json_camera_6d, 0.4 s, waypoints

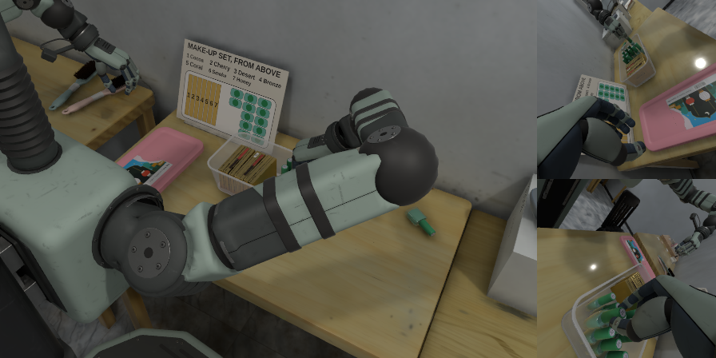R 77 1 958, -1 66 75, -95 -24 19, 4, tips 13 27 104, 13 50 105, 6 37 54, -8 35 49. L -338 -205 1081, 2 70 71, -99 -8 10, 23, tips 12 -22 104, 18 -57 105, 4 -57 106, -11 -57 102. Base. Camera 795, -1 -70 -71
{"right": {"position": [0.077, 0.001, 0.958], "rotation": [-0.305, 0.714, -0.630, -0.952, -0.237, 0.193], "gripper": 0.004, "thumb": [0.013, 0.027, 0.104], "index": [0.013, 0.050, 0.105], "middle": [0.006, 0.037, 0.054], "ring": [-0.008, 0.035, 0.049]}, "left": {"position": [-0.338, -0.205, 1.081], "rotation": [-0.123, 0.709, -0.694, -0.992, -0.077, 0.097], "gripper": 0.023, "thumb": [0.012, -0.022, 0.104], "index": [0.018, -0.057, 0.105], "middle": [0.004, -0.057, 0.106], "ring": [-0.011, -0.057, 0.102]}, "base": [0.000, 0.000, 0.000]}

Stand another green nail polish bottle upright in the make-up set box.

{"right": {"position": [0.078, 0.023, 0.987], "rotation": [-0.305, 0.715, -0.629, -0.952, -0.236, 0.194], "gripper": 0.000, "thumb": [0.013, 0.033, 0.102], "index": [0.014, 0.044, 0.103], "middle": [0.006, 0.037, 0.055], "ring": [-0.008, 0.036, 0.048]}, "left": {"position": [-0.339, -0.205, 1.081], "rotation": [-0.123, 0.710, -0.694, -0.992, -0.076, 0.098], "gripper": 0.023, "thumb": [0.013, -0.021, 0.104], "index": [0.018, -0.057, 0.105], "middle": [0.004, -0.057, 0.106], "ring": [-0.011, -0.056, 0.102]}, "base": [0.000, 0.000, 0.000]}
